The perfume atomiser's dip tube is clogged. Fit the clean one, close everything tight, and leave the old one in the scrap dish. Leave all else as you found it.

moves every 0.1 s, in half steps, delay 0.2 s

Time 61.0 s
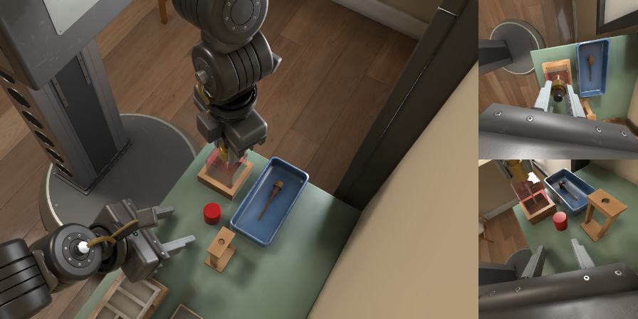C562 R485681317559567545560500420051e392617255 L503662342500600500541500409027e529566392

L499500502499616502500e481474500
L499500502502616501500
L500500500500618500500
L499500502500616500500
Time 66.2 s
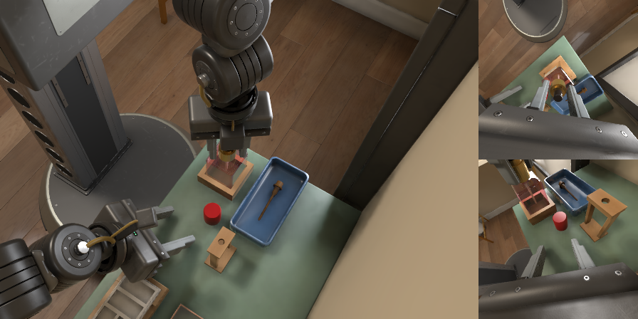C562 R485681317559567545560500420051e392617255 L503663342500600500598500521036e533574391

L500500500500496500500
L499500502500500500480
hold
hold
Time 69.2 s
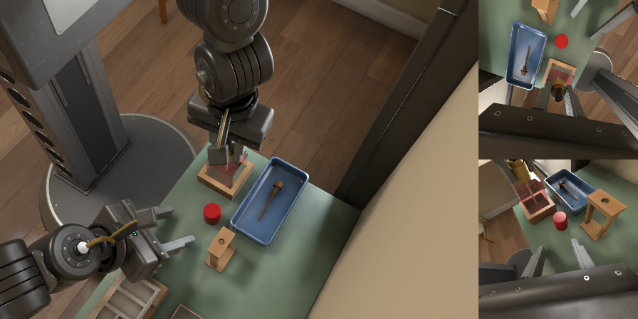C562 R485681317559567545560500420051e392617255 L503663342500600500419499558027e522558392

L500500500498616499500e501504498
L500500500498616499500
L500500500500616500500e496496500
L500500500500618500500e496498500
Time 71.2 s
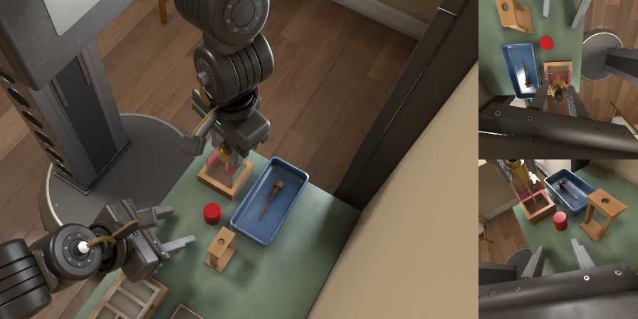C562 R485681317559567545560500420051e392617255 L503663342500600500418500558036e530568392

L500500500501384498500
L499500502500384500500
L500500500500384500500e508520498
L502500501500384500500e500502500
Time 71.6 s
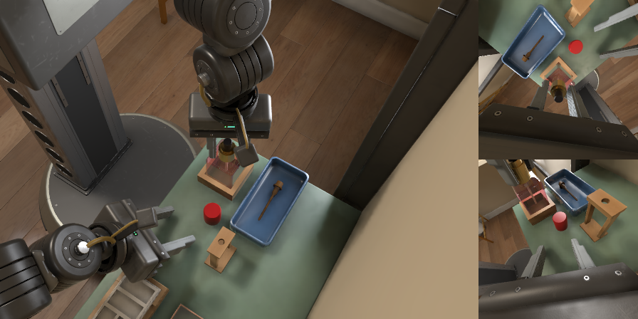C562 R485681317559567545560500420051e392617255 L503663342500600500402500478036e533573392

L500500500500384500500e497498498
L499500502500384500500e496492500
L497500501500384500500
L499500502500384500500e497498498
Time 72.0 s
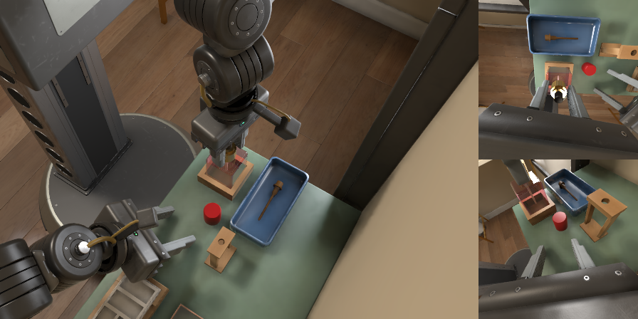C562 R485681317559567545560500420051e392617255 L503663342500600500451500413036e533573392

L500500500500384500500
L502498501500384500500e499494502
L500498500500384500500e497494501
L500500500500384500500e500500500
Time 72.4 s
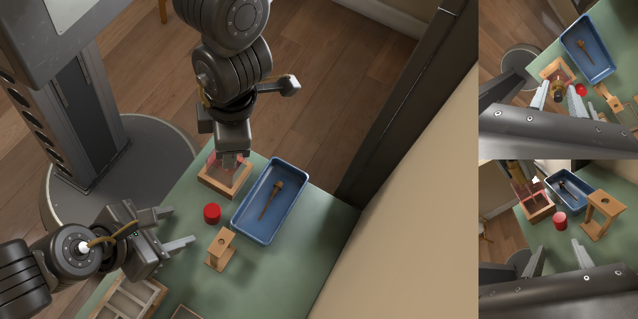C562 R485681317559567545560500420051e392617255 L503663342500600500532500405036e533574391

L499500502500384500500e500500500
L500500500500384500500
L500500500500384500500e497498498
L499500502500384500500e500500500
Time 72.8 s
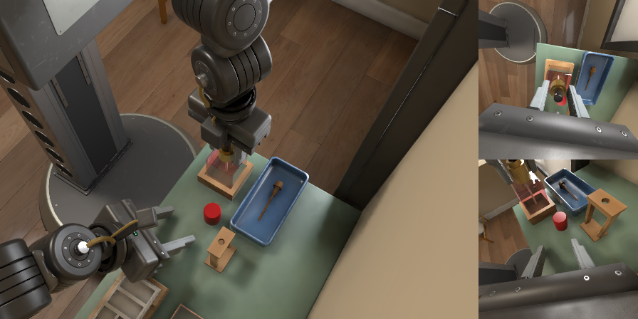C562 R485681317559567545560500420051e392617255 L503663342501600500592500460036e533574391

L501500503500392500500
L500500500499432502500
L502500501500472500500
hold
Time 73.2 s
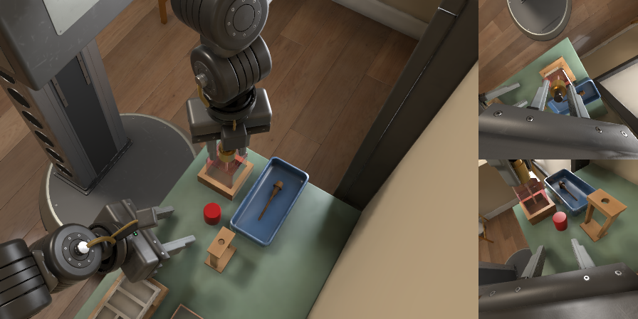C562 R485681317559567545560500420051e392617255 L503663342500600500593500536036e534575391

L498500499500500500481
L498500499
hold
hold
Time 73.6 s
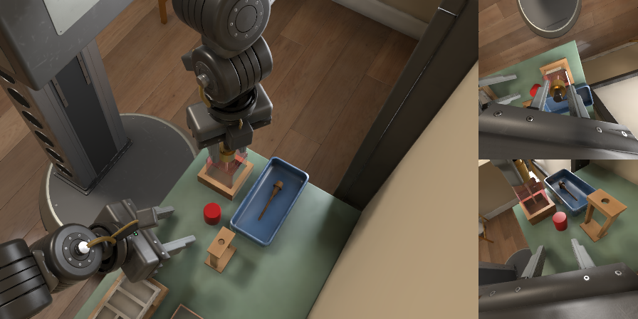C562 R485681317559567545560500420051e392617255 L503663342500600500591500541036e534576391

hold
hold
L502500501500544500500e495484501
L502500501500586500500
L499500502500606500500
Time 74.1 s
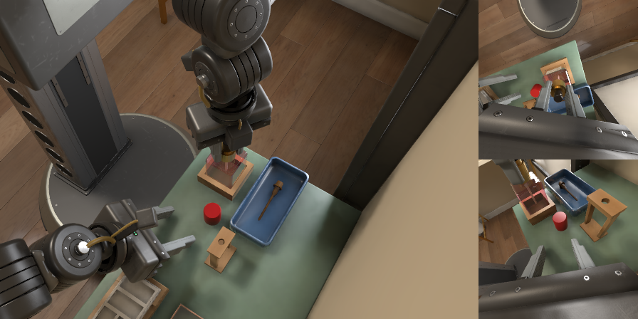C562 R485681317559567545560500420051e392617255 L503663342500600500592500539027e533575391

L499500502500608500500
L500500500500608500500e486476501
L502500501500606500500
L502500501500606500500e483472501
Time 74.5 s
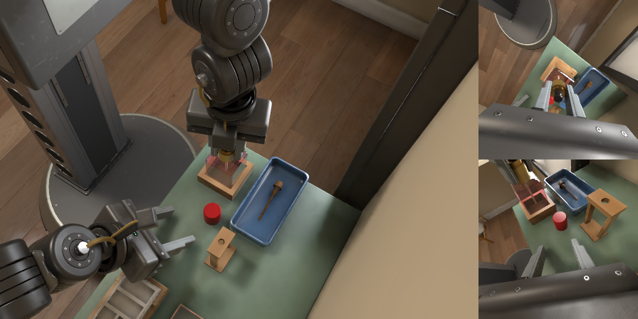C562 R485681317559567545560500420051e392617255 L503663342500600500594500465027e531570391

L502500501500608500500
L502500501500608500500
L502500501500608500500
L502500501500606500500e479474499
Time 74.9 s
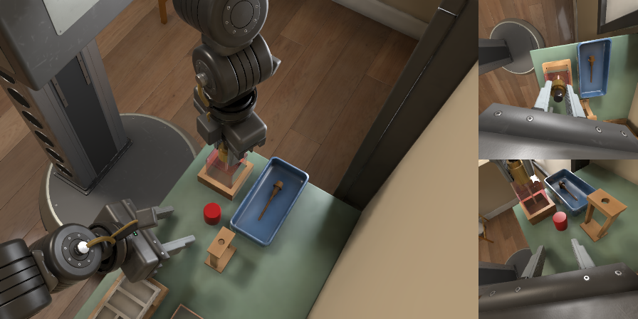C562 R485681317559567545560500420051e392617255 L503664342500600500543500410027e528565392

L500500500500606500500
L500500500500606500500
L500500500500606500500
L502500501500608500500
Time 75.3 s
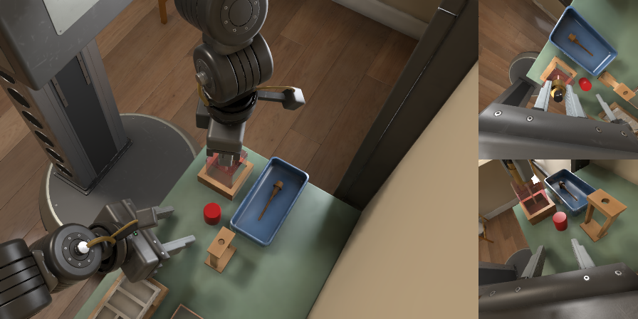C562 R485681317559567545560500420051e392617255 L503664342500600500477500403027e525561392

L502500501500608500500e493492500
L500500500500606500500e502500501
L500500500500606500500e502500501
L502500501500608500500e502500501
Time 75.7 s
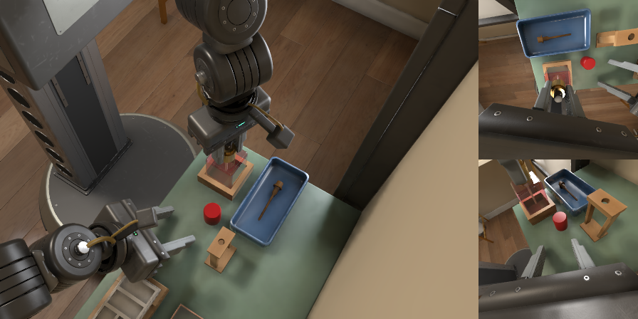C562 R485681317559567545560500420051e392617255 L503664342500600500416500446027e522558391

L501500503500608500500e500500500
L500500500500606500500e502500501
L500500500500608500500e498500499
L500500500500608500500e500500500
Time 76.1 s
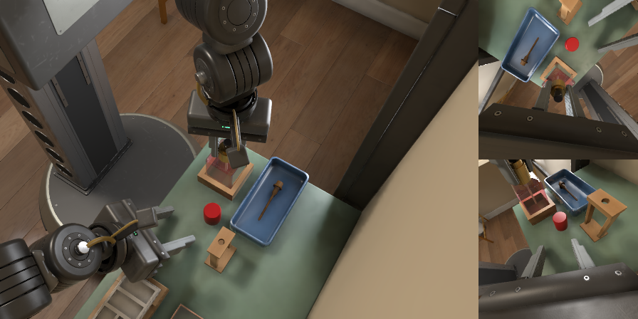C562 R485681317559567545560500420051e392617255 L503664342500600500404500529027e522559391

L500500500500606500500e499498502
L500500500500606500500e502500501
L500500500500600500500e502500501
L502498501500566500500
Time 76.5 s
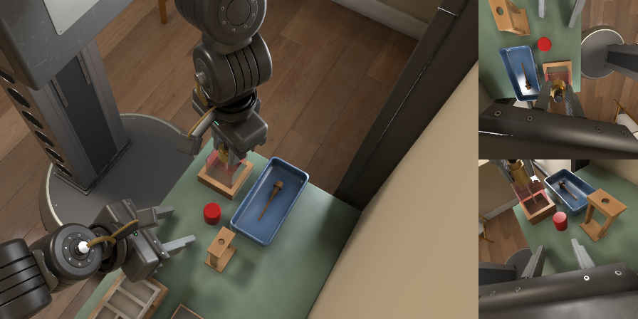C562 R485681317559567545560500420051e392617255 L503664342500600500452500587027e522559391

hold
L502500501500508500500
hold
hold
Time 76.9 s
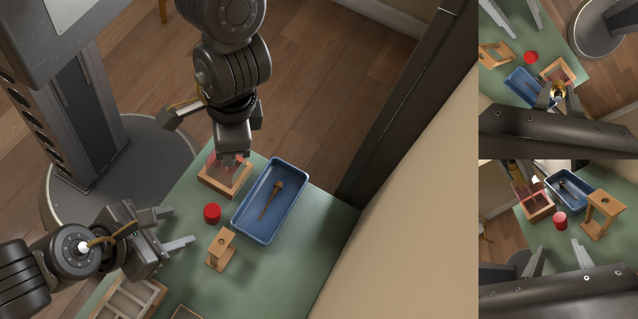C562 R485681317559567545560500420051e392617255 L503664342500600500487500599027e522559391

L502500501500500500521
hold
hold
hold
hold
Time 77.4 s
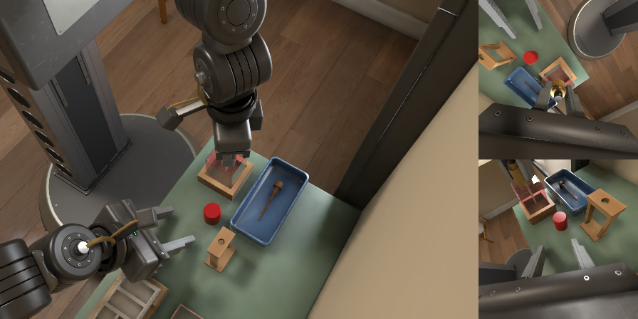C562 R485681317559567545560500420051e392617255 L503664342500600500488500599028e522559391

hold
R503500502500502500492 L497492501
R509498505500506500500 L499478502
R517498510500514500500 L502456501
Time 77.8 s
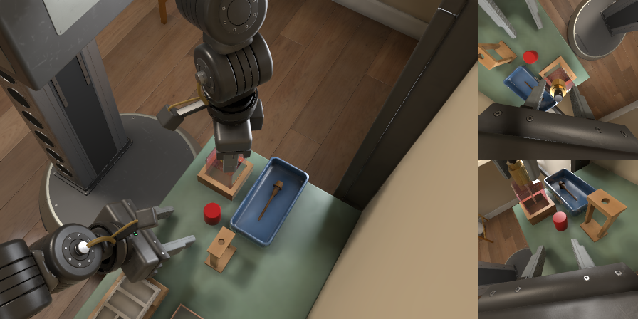C562 R485681317560567544560500420051e392617255 L503663342500600500488500599048e522558392

R527498514500524500500 L502432501499498502500
R535498519500530500500 L502430508496492507500
R542498520500532500500 L506452517492484514500
R543498518500528500500 L511474525486476520500
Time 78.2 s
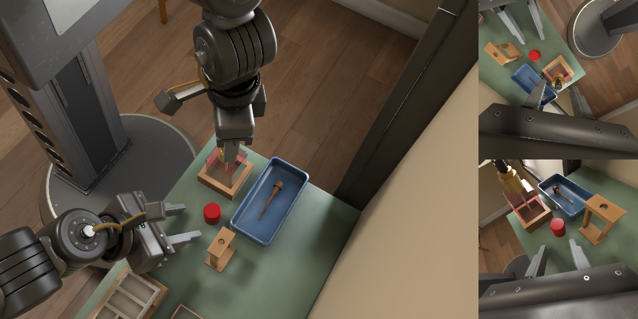C562 R490681320565567535547500412043e398619255 L503652343498600499486501599048e522551397

R541500513499520502500 L512488526484474523500
R532502510497512501500 L512492526484474523500
R520502505498508499500 L509494524487474522500
R510502503 L507492523487474522500
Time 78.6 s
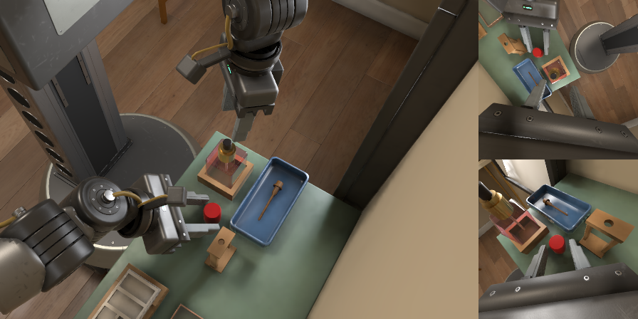C562 R498681323570567525533500406043e411622255 L505648348485598487468508594048e537552411

L509492524485474521500
L512492523484472523500
L513492524485474521500
L513492524485474521500
